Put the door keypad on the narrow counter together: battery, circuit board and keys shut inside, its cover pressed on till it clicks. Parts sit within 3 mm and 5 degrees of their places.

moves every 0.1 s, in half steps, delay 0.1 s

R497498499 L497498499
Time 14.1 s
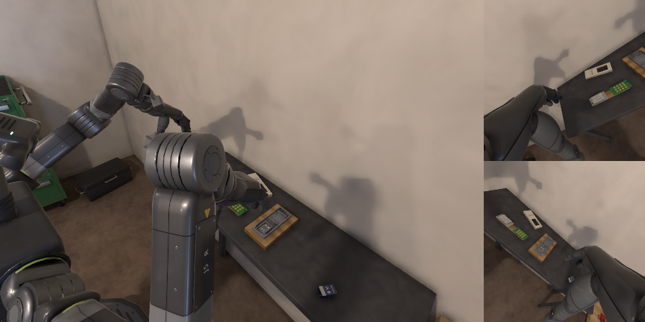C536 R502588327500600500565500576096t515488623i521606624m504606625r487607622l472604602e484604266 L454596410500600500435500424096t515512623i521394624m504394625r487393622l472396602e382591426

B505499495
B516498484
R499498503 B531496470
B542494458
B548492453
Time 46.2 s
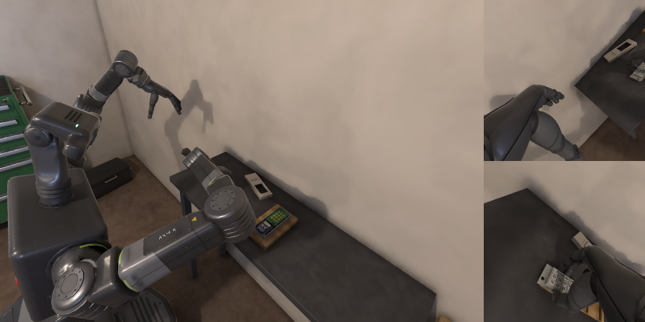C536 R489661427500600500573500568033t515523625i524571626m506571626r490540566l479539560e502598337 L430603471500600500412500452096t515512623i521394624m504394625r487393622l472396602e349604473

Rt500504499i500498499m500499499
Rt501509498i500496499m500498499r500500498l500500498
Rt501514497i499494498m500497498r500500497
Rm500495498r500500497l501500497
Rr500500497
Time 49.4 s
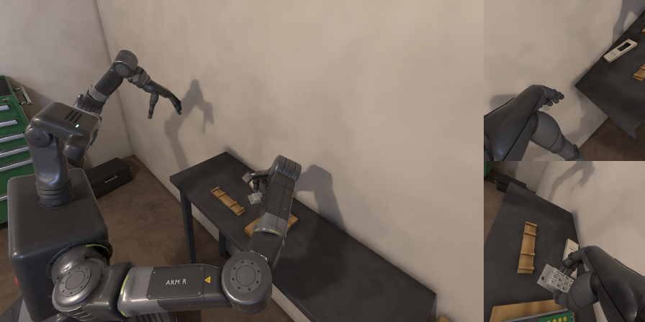C536 R533645399501600502463499593031t515524624i523570625m507570625r490542556l478542551e512615311 L430603471500600500412500452096t515512623i521394624m504394625r487393622l472396602e349604473

R559528459499448498500e498514562
R537534473499462498500
R518530487499476498500
R506520494
R501512497499496498500
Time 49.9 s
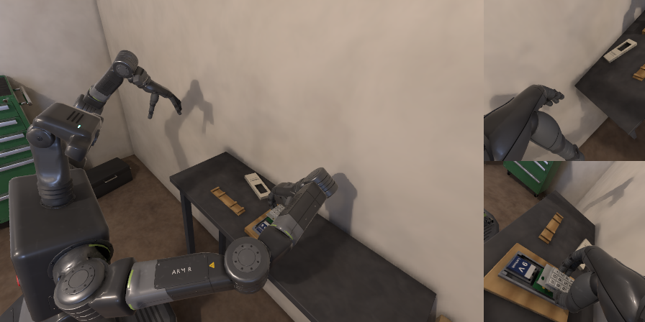C536 R544653391500600503433498574031t515524624i523570625m507570625r490542556l478542551e511619320 L430603471500600500412500452096t515512623i521394624m504394625r487393622l472396602e349605474

hold
hold
hold
R497498499
hold
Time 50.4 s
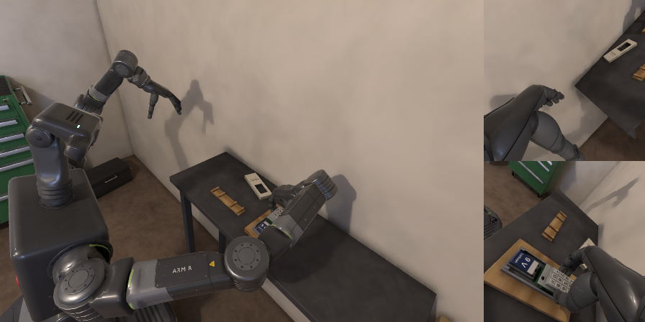C536 R545654392501600502432499574031t515524624i523570625m507570625r490542556l478542551e511619321 L430603471500600500412500452096t515512623i521394624m504394625r487393622l472396602e349605474

R497500499
R499502498
hold
R498502497
hold
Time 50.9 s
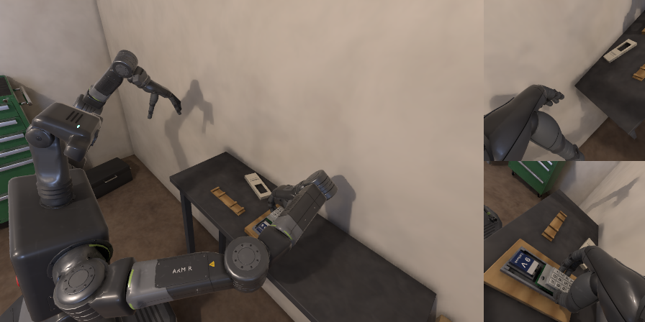C536 R544655392501600502432499574031t515524624i523570625m507570625r490542556l478542551e511620320 L430603471500600500412500452096t515512623i521394624m504394625r487393622l472396602e349605473

R499504498
hold
hold
hold
R497502499
R497504499t501508499i500495500r500501500
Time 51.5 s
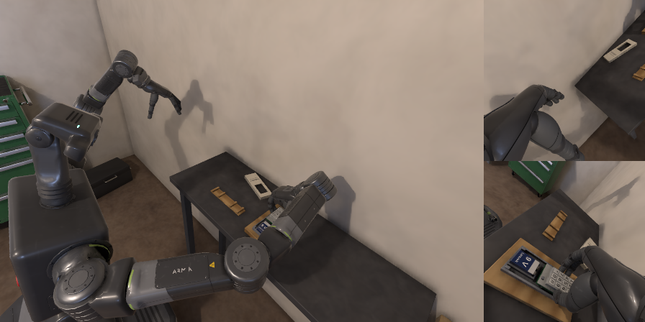C536 R544655392501600502432499574031t515524624i523570625m507570625r490542556l478542551e512620320 L430603471500600500412500452096t515512623i521394624m504394625r487393622l472396602e349605474

R499504498t500503500i500498500m500498500
Rt500499500i500501500m500501500r500499500
Rm500502500r500499500
Rt500498500i500502500m500503500
Rt500498500i500503500m500503500
Rt500498500
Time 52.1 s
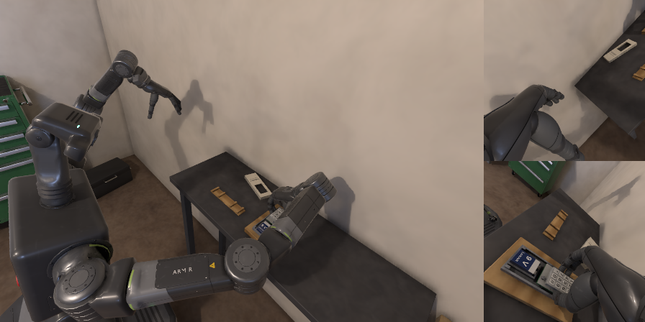C536 R545656392501600502432499574037t515521624i524573625m507574625r490542556l478542551e512621320 L430603471500600500412500452096t515512623i521394624m504394625r487393622l472396602e349605474

Rt500498500r500499502l500499502
Rt500498500i500501500r500499504l501498503
Rl501498505
Rr500499506l500500504
Rl500499502
Rr500500504l500500502
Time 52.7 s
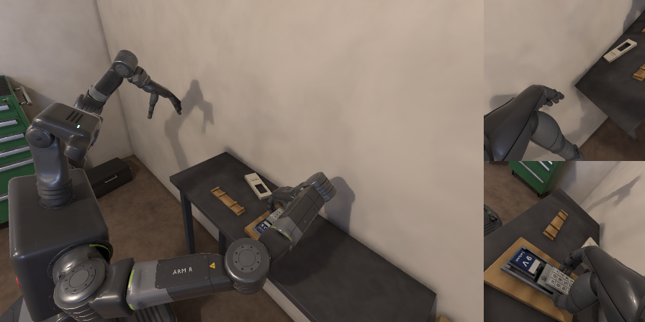C536 R544656392501600502432499574040t515519624i524574625m507574625r490540562l478540556e512621320 L430603471500600500412500452096t515512623i521394624m504394625r487393622l472396602e349605473

Rr500500502
Rr500500502l500500502
R499496498t500497500i500503500m500503500
R497486499500508500500t500492500i500508500m500508500
R495474503500516500500t500487500i500513500m500513500l501500501
R493460516500534500500t500488500i500512500m500512500
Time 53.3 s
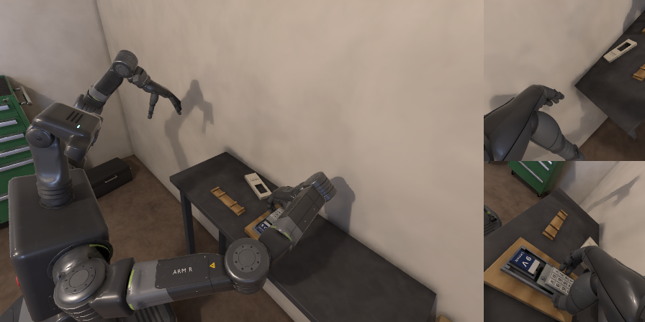C536 R544655392501600502435499576050t515514624i524580626m507580625r490540566l478539559e512620319 L430603471500600500412500452096t515512623i521394624m504394625r487393622l472396602e349605473

R490454530500550500500
R484460547500560500500e497474476
R480474556500562500500e496472486
R478482565501564502500
R478488567501564502500
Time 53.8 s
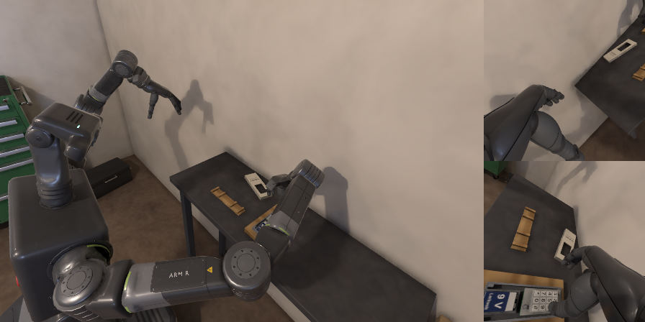C536 R541646403501600501477500597070t515504624i524589625m507590625r490540566l479539559e511613314 L430603471500600500412500452096t515512623i521394624m504394625r487393622l472396602e349605473

R477494570500564500500
R477496570502566499500
R476498568502566499500e485462544
R478500567500564500500e478458560
R478504567500566500500e472458569
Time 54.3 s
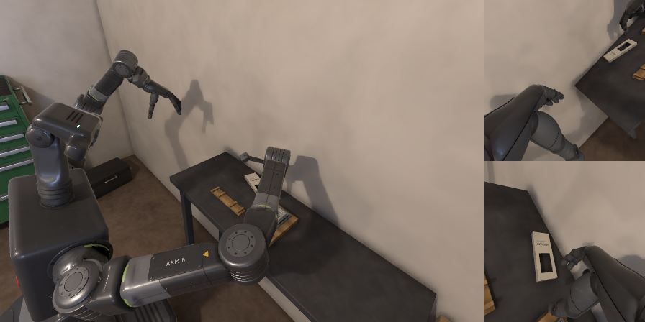C536 R536646421501600500534500594070t515504624i524589625m507590625r490540566l479539559e508604324 L430603471500600500412500452096t515512623i521394624m504394625r487393622l472396602e349604473

R480510566502566499500e467466581
R482518563502566499500
R483524557503564501500
R486540542503558501500
R490546525500550500500
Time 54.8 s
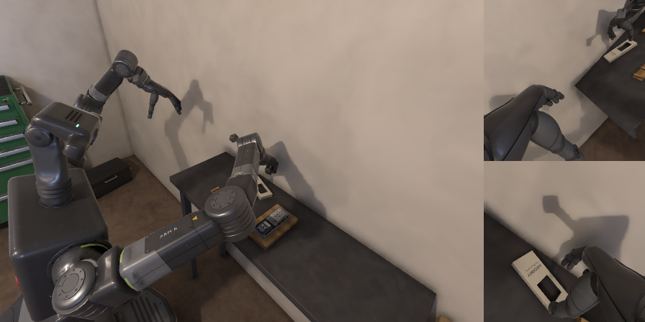C536 R531651437500600500580500561070t515504624i524589625m507590625r490540566l479539559e499600345 L430603471500600500412500452096t515512623i521394624m504394625r487393622l472396602e349605473

R496536509500534500500
R497524502500518500500
R501512497
hold
hold
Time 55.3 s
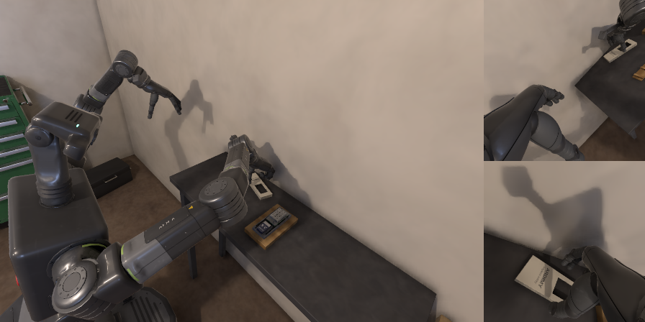C536 R530658440500600500591500542070t515504624i524589625m507590625r490540566l479539559e497603350 L430603471500600500412500452096t515512623i521394624m504394625r487393622l472396602e349604473

hold
R498502497t500501500
R498510497t500509500i500496500m499496500r500501499l500500499
R500520496t500502500i500498500m500498500r500501500l500499500
R501524497t500506500i500497500m500496500l500499500e499506505
R501522497502500499500t500498500m500499500l500500501e499504503
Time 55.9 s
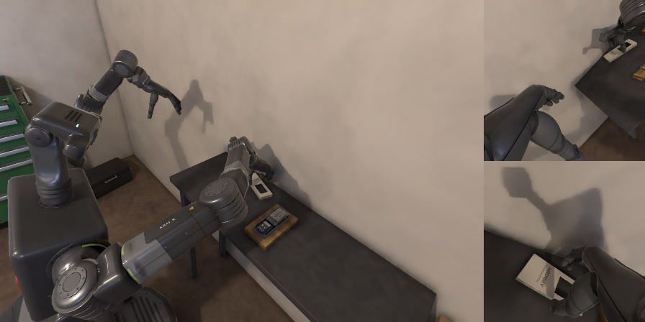C536 R530661440500600500590500543063t515509624i524587625m506587625r490541566l479539559e497604350 L430603471500600500412500452096t515512623i521394624m504394625r487393622l472396602e349605473

R499514498t500499500
hold
hold
Rt500502500i500497500m500497500r500499500
Rt500505500i500495500m500495500
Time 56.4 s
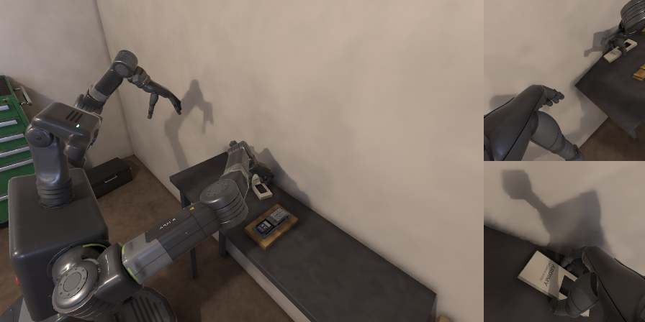C536 R530664440501600500590499543062t515508624i524585625m506586625r490541566l479539560e497604350 L430603471500600500412500452096t515512623i521394624m504394625r487393622l472396602e349605473

Rm500495500
Rt500504500i500495500m500495500
Rt500499500i500495500m500495500
Rt501500500i500499500m500499500
Rt501512499i500496500m500496499r500501499l500500499
